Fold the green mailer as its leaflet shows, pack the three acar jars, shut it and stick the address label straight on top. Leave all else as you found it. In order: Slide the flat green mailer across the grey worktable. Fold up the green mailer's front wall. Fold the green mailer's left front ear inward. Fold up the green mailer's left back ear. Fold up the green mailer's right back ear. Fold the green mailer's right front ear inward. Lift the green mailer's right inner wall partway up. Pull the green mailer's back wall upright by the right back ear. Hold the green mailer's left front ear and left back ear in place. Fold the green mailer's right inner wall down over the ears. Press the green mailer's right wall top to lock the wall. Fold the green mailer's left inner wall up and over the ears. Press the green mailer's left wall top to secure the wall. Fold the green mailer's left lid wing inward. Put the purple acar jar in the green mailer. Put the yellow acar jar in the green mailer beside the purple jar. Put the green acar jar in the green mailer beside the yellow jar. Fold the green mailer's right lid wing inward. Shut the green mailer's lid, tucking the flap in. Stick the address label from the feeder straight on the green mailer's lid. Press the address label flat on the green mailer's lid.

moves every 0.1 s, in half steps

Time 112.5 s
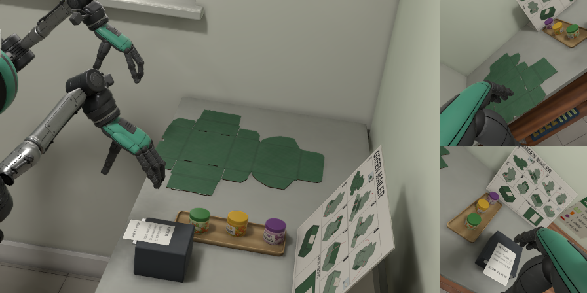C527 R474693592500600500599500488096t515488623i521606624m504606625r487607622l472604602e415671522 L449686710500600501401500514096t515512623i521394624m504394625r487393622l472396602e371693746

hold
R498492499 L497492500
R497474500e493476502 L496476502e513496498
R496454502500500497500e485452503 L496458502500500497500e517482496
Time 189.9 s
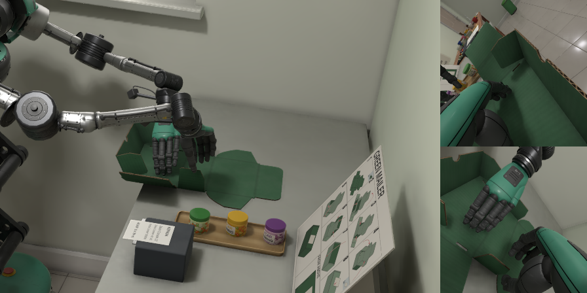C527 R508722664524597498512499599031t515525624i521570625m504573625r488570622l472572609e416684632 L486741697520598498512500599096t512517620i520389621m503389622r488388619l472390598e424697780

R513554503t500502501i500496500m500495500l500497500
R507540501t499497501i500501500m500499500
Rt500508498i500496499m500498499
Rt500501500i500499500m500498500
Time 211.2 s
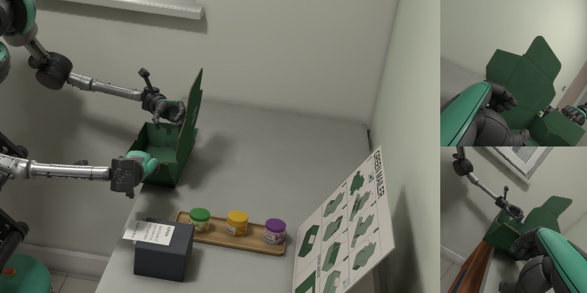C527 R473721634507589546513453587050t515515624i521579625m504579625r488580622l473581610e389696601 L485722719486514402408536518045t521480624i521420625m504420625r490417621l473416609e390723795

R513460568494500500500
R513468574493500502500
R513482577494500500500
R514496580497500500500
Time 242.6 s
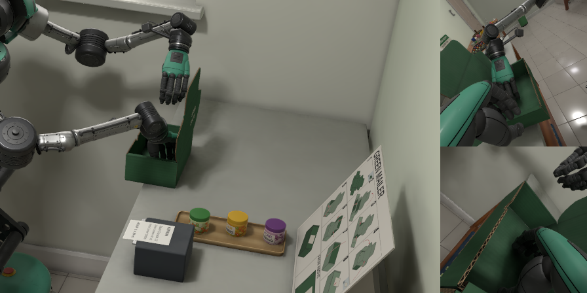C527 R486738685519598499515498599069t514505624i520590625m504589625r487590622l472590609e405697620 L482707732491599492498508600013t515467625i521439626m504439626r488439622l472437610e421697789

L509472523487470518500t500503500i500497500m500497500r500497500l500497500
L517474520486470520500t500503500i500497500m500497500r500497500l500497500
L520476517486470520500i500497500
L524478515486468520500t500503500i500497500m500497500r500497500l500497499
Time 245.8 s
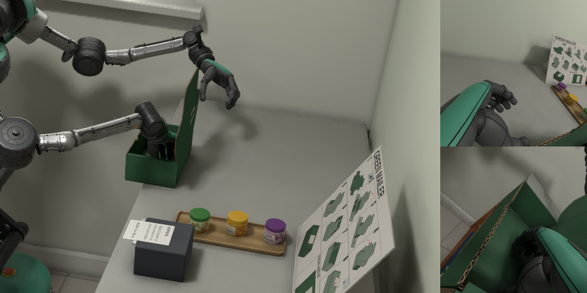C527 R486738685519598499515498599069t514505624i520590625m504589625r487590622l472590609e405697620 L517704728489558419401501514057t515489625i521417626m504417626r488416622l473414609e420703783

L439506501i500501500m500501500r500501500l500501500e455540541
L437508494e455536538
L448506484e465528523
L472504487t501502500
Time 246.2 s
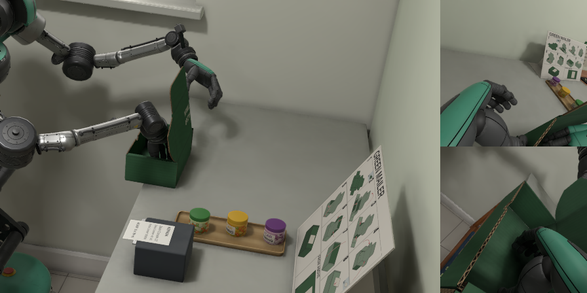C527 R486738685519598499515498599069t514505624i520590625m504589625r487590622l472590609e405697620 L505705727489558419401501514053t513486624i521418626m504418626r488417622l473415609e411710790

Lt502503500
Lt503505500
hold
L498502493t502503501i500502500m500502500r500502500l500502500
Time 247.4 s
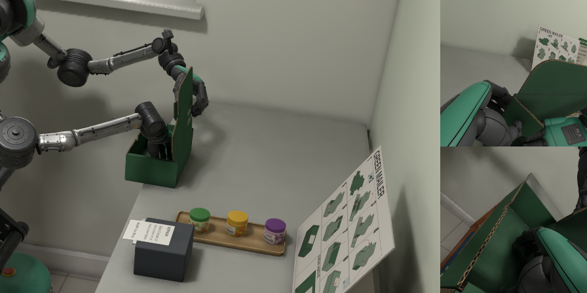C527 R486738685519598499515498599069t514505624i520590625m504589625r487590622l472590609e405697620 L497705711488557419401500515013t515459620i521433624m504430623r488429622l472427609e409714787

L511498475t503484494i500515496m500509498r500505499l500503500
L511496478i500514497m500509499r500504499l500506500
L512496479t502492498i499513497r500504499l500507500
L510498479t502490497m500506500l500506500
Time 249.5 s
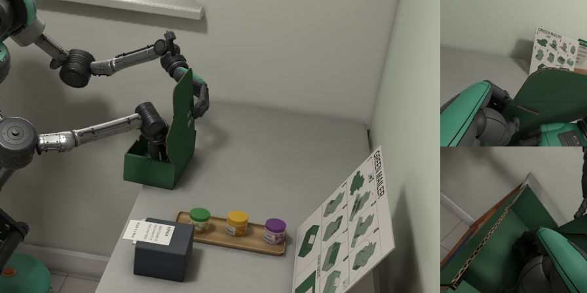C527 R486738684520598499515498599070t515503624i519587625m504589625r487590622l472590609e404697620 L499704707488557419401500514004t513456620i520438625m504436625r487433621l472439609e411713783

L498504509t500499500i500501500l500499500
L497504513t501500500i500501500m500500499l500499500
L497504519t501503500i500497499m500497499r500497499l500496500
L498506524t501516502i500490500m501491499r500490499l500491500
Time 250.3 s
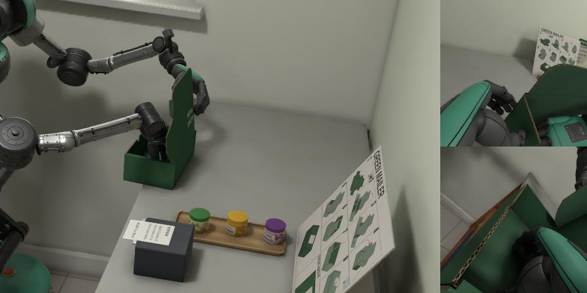C527 R486738684520598499515498599070t515503624i519587625m504589625r487590622l472590609e405697620 L498705716488557419401500515042t515480624i521423625m504423625r487421621l472425610e408714788

L515502560500500500500t500504501m500495500r500496500l500494500
L521502565t500506500i500494500m500495500r500493500l500493499
L520502556i500499501m500500501r500497500
L514500533t500503500i500501501r501500500
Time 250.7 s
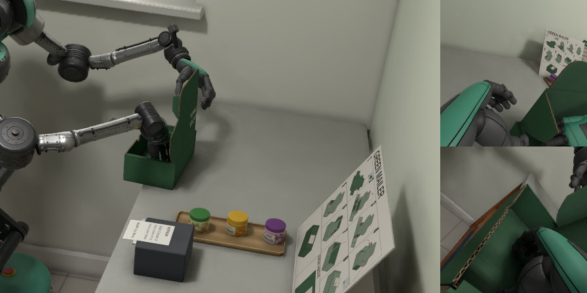C527 R486738684520598499515498599070t515503624i519587625m504589625r487590622l472590609e404697620 L501705729488557419401500514056t515487624i521416625m504417625r487414622l472416609e407712792

L507502511i500502500r500503500
Lr500503500
hold
R497518500
R497502500
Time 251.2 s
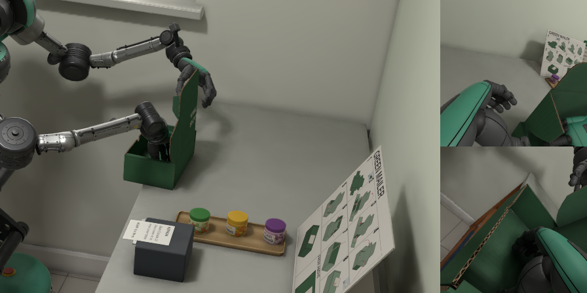C527 R486738684519598499515498599070t514503624i519587625m504589625r487590622l472590609e404697620 L501705730488557419401500514056t515489624i521418625m504417625r487417622l472416609e408712793

R498490499496500499500
R502490494495504488500i502501500l500501500
R503496490494508479500i501501500l500502499
R500504487495510475500
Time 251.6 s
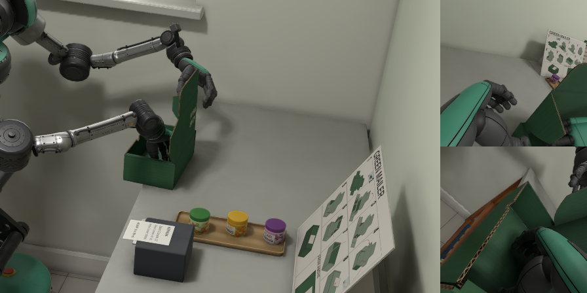C527 R487737683528596494519500598070t515504624i521589626m504589625r487590622l473591608e403697617 L502706730488557419401500515056t515489624i521418625m504417625r487417622l472416609e408712793

R505506488497508476500l500501500
R519504490497504485500l500499500
R531502492l500500501
R538500493
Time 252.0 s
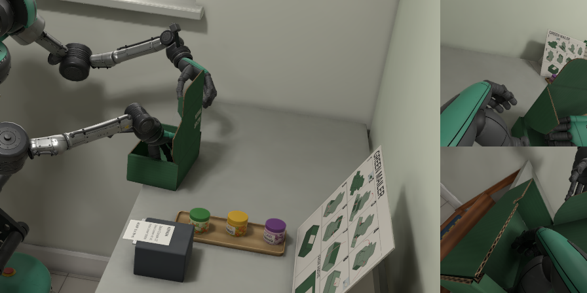C527 R492738680537593492522500598070t515504624i521590626m504589625r487590622l473592608e401698616 L502706730488557419401500514056t515489624i521418625m504417625r487417622l472416609e408712793

R536502491
R536502491i500499500
R536500491
R536500491
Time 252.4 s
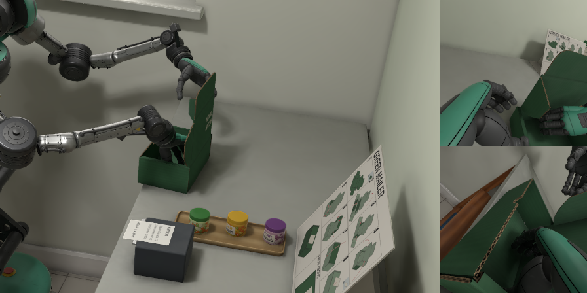C527 R499738679537593492521500598070t515504624i521589626m504589625r487590622l473590609e405697620 L502706730488557419401500514056t515489624i521418625m504417625r487417622l472416609e408712793

R528494495
R500468500e506482492
R475438505l499502499
R464416506
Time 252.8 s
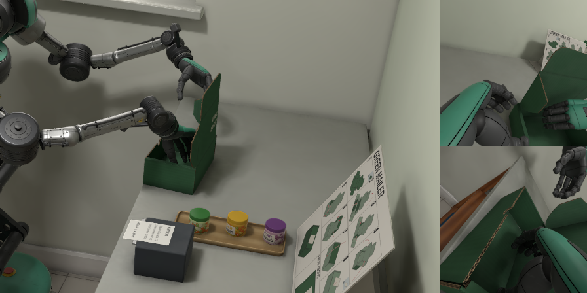C527 R498729679537593492522500598070t515504624i521589626m504589625r487590622l473590609e406694619 L502706730488557419401500515056t515489624i521418625m504417625r487417622l472416609e408712793

R465412507l499501500
R474418506
R479438506
R489466504
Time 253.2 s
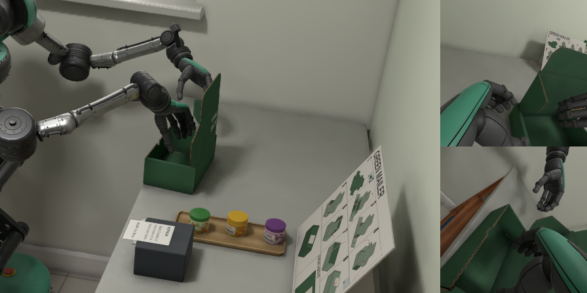C527 R493714680537593492522500598070t515504624i521589626m504589625r487590622l472591609e406689615 L502706730488557419401500515056t515489624i521418625m504417625r487417622l472416609e408712793

Rl500501500
R500500500
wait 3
R497498500
R496498502
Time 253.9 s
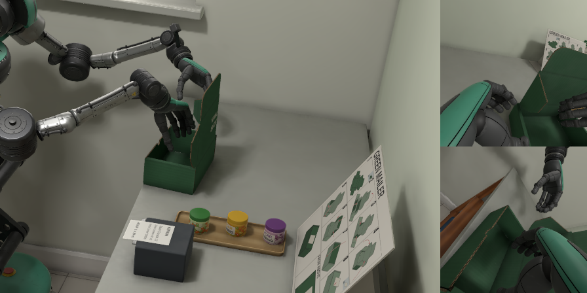C527 R493714680537593492522500598070t515504624i521589626m504589625r487590622l472591609e406689615 L502706730488557419401500515056t515489624i521418625m504417625r487417622l472416609e408712793

R497498500
hold
hold
R468492473t500501501i500499500r500499500l500501500 L477498493
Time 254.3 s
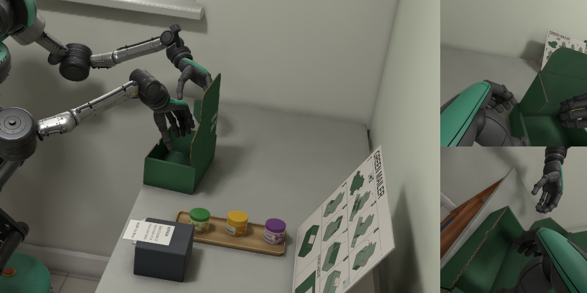C527 R492714680537593492521500598070t515504624i521589626m504589625r487590622l472591609e406689615 L502706730488557419401500514056t515488624i521418625m504417625r487417622l472416609e408712793

R437484447m500499501l500499500 L455496488
R428482439t500501500i500499500m500499500l500499500 L449496486
R440484450r500499500e453490444 L458494488
R466492472 L477498493
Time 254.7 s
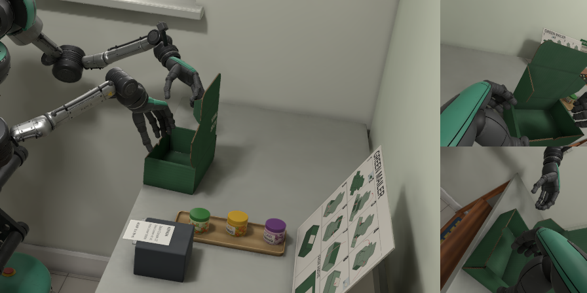C527 R479710669537592492522500598067t515506624i521588626m504587625r487589622l472590609e395689603 L492705727489557419401500514056t515488624i521418625m504417625r487417622l472416609e402715796

L493502499
R500500500
hold
hold
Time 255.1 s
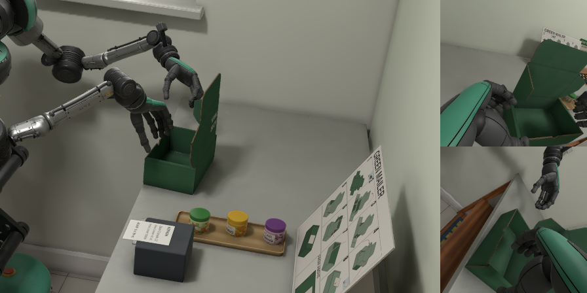C527 R479711669537593492522500598067t515506624i521588626m504588625r487588622l472590609e394688601 L492705727488557419401500514056t515488624i521418625m504417625r487417622l472416609e401716796

hold
L497498500
R500498500 L496496499
hold
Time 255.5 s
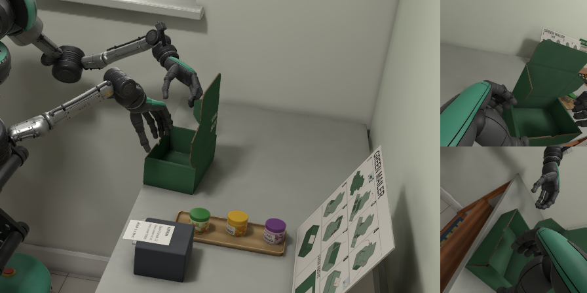C527 R479710668537593492522500598067t515506624i521588626m504588625r487588622l472590609e394688601 L491705727488557419401500514056t515488624i521418625m504417625r487417622l472416609e401716796

R498498499
hold
hold
B500500501
B500496508
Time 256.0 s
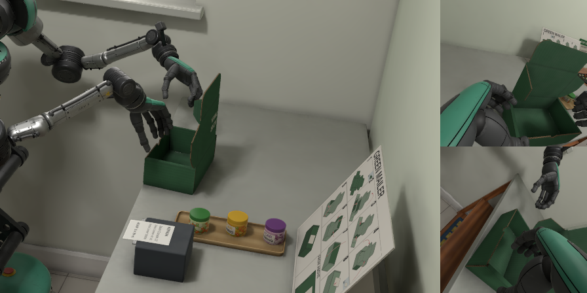C527 R479710668537593492522500598067t515506624i521588626m504588625r487588622l472590609e394688601 L491705727488557419401500514056t515488624i521418625m504417625r487417622l472416609e401716796

B499489521
L498498499 B499480536
B499473550
B499467562
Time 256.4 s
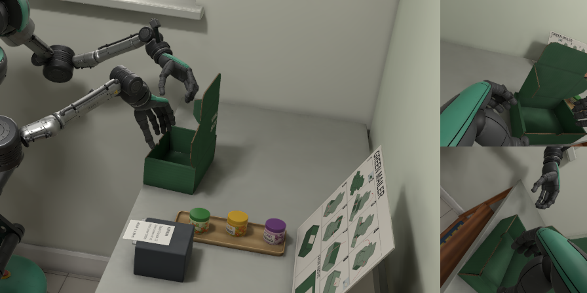C527 R481710675537593495512500599067t515506624i521588626m504588625r487588622l472590609e403688600 L488704734496557418400500505056t515488624i521418625m504417625r487417622l472416609e392716794

B499463570
B499461575
B500460576
B500461575
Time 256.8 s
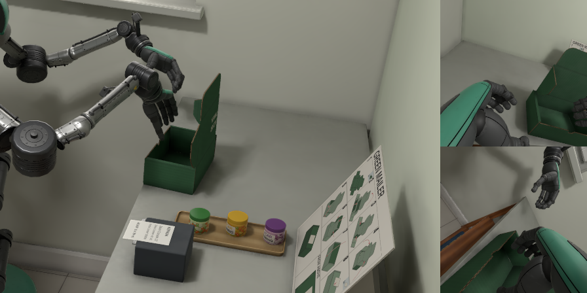C527 R484710688538593503491500600067t515506624i521588626m504588625r487588622l472590609e423688599 L478704748513557419401500484056t515488624i521418625m504417625r487417622l472416609e372716787

B499464569
B499469560
B499474548
B499482535
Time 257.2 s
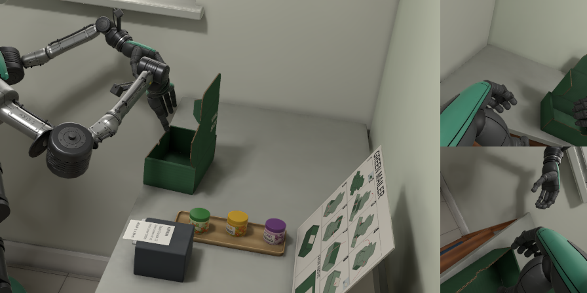C527 R484710700536593510474500597067t515506624i521588626m504588625r487588622l472590609e440688602 L468704758527557423406500467056t515488624i521418625m504417625r487417622l472416609e356716778

B499490519
hold
hold
hold
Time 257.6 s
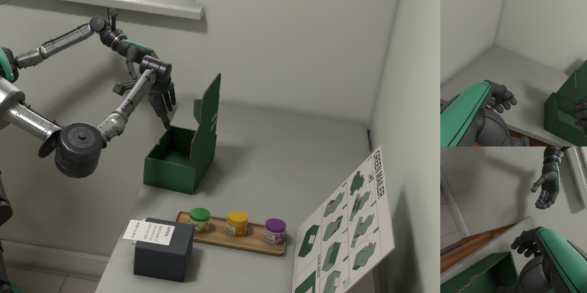C527 R484710703536593511471500596067t515506624i521588626m504588625r487588622l472590609e443688603 L466705760530557424407500464056t515488624i521418625m504417625r487417622l472416609e353716776

hold
hold
hold
Re495522512
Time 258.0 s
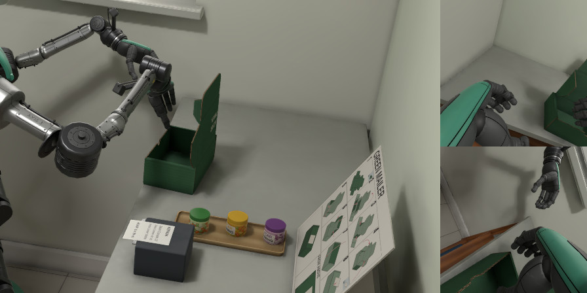C527 R484710703536593511471500596067t515506624i521588626m504588625r487588622l472590609e443688603 L466705760529557424407500464056t515488624i521418625m504417625r487417622l472416609e353716776

Re489546522
Re484556531
Re482556537
R500498500e481554541
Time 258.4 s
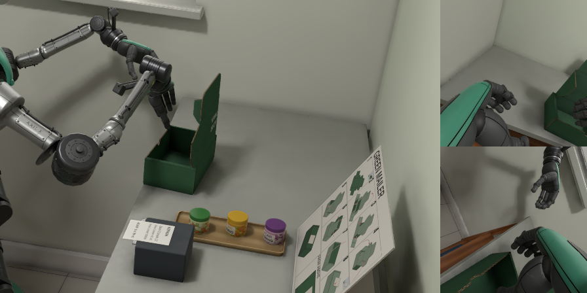C527 R484710703536593511471500596067t515506624i521588626m504588625r487588622l472590609e440698608 L466704760530557424407500464056t515488624i521418625m504417625r487417622l472416609e353716776

Re480554546
Re482542540
hold
hold
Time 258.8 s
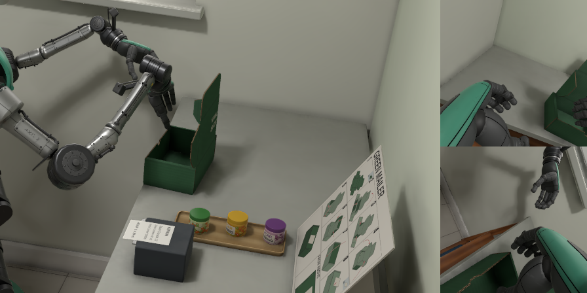C527 R484710703536593511471500596067t515506624i521588626m504588625r487588622l472590609e437706616 L466705760530557423407500464056t515488624i521418625m504417625r487417622l472416609e353716776

hold
hold
R500496494
R500472466500506500500
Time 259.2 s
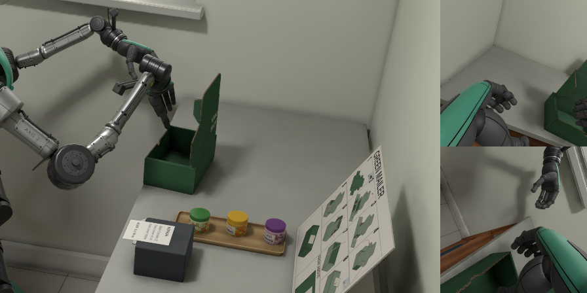C527 R484710702536593511471500596067t515506624i521588626m504588625r487588622l472590609e437706615 L466705760530557424407500464056t515488624i521418625m504417625r487417622l472416609e353716776

R500448432502510501500
R501434412503512500500
R502432408503512500500
R504430409502512501500
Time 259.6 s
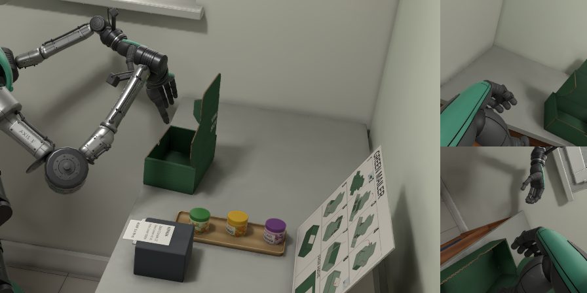C527 R484696684538592510479498598067t515506624i521588626m504588625r487588622l472590609e436703605 L466704760530557424407500464056t515488624i521418625m504417625r487417622l472416609e353716776

R504432409502512501500
R502432410502514501500e495478459
R502432410502514501500
R503434413502512501500
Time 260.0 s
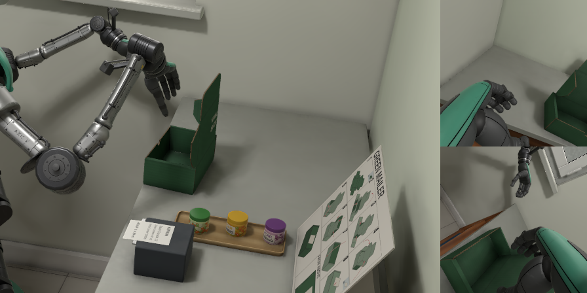C527 R484682666538592507489497599067t515506624i521588626m504588625r487588622l472590609e435698596 L466705760530557423407500464056t515488624i521418625m504417625r487417622l472416609e353716776

R503440422502510501500
R505452436502510501500
R506464447502510501500
R511478457502512501500
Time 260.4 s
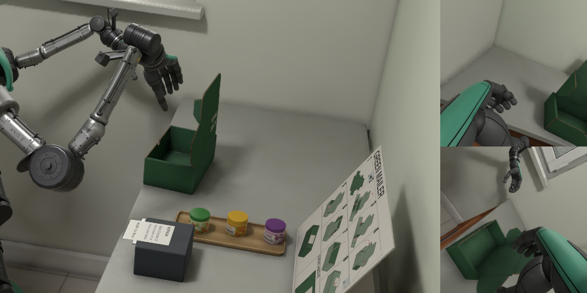C527 R485673653538592506496495600067t515506624i521588626m504588625r487588622l472590609e434693590 L466705760530557423407500464056t515488624i521418625m504417625r487417622l472416609e353716776

R517488465502514501500
R526502469503518500500
R536514470503522500500
R547528469504530501500
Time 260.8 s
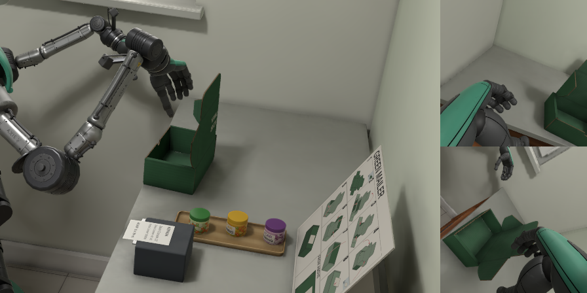C527 R491674646538592503510493599067t515506624i521588626m504588625r487588622l472590609e432693587 L466705760530557423407500464056t515488624i521418625m504417625r487417622l472416609e353716776

R557538470507536501500
R563546472507538501500
R566546472507538498500
R566546472507538498500
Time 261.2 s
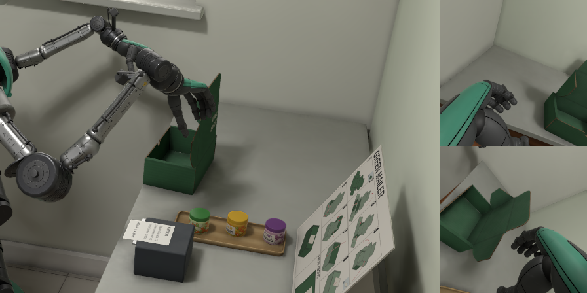C527 R504683640538593498536487593067t515506624i521588626m504588625r487588622l472590609e429697585 L466705760530557424407500464056t515488624i521418625m504417625r487417622l472416609e353716776

R566546472506538500500
R564548473507540501500
R564546473507540498500
R566546472507538498500
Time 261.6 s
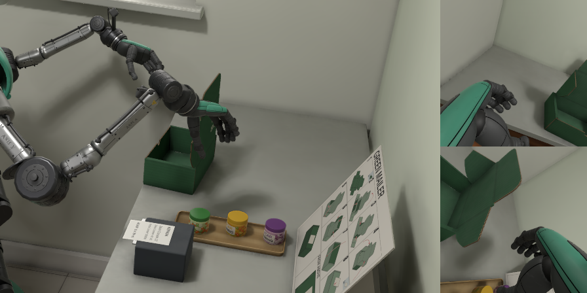C527 R518693633536593492560483578067t515506624i521588626m504588625r487588622l472590609e428700586 L466705760530557424407500464056t515488624i521418625m504417625r487417622l472416609e353716776

R566546472506538500500
R564546473507540501500
R566546475507540498500
R566546475507538498500
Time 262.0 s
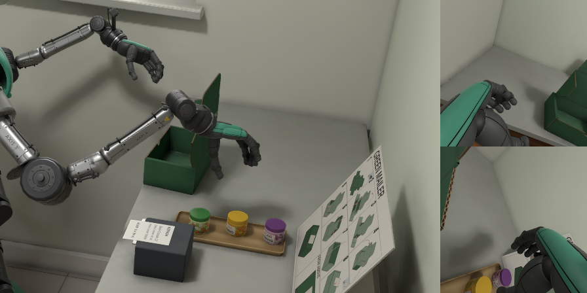C527 R532703627533594488579480558067t515506624i521588626m504588625r487588622l472590609e429702590 L466705760530557424407500464056t515488624i521418625m504417625r487417622l472416609e353716776

R567546473507538498500
R566546472507538501500
R566546475506538500500
R566544475507540498500
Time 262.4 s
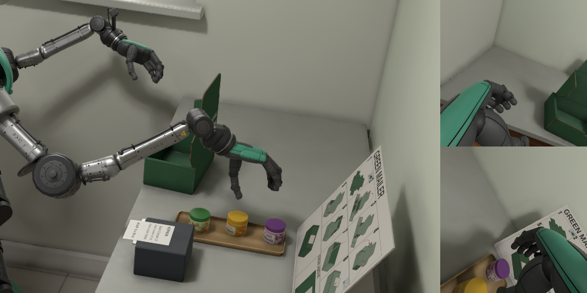C527 R545712621529595484592478533067t515506624i521588626m504588625r487588622l472590609e433702597 L466705760530557424407500464056t515488624i521418625m504417625r487417622l472416609e353716776

R566544475507540498500
R563540475506536500500
R555536478504532498500
R533522489503520497500
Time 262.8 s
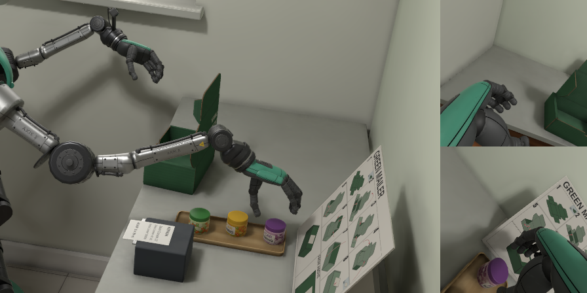C527 R557721615524595482597477508067t515506624i521588626m504588625r487588622l472590609e440699607 L466705760530557424407500464056t515488624i521418625m504417625r487417622l472416609e353716776

R513508498501508498500
hold
hold
hold
hold
